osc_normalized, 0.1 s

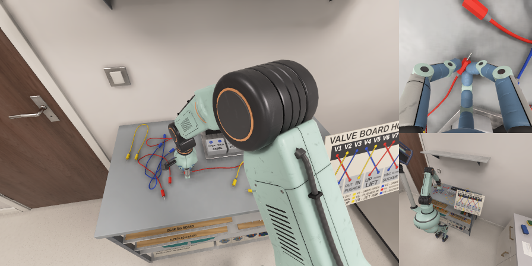R 435 216 874, 0 0 -100, 100 4 0, 6, tips 0 -15 146, 6 6 143, -6 7 143. Base. Camera 51 202 1523, 67 -7 -73, -10 -99 0

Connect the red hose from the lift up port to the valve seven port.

[0.000, 0.000, 0.000, 0.000, 0.000, 0.000, 1.00, 0.000, 0.000, 0.000, 0.000, 0.000, 0.000, 0.000, 0.000, 0.000, 0.000, 0.000, 0.000]
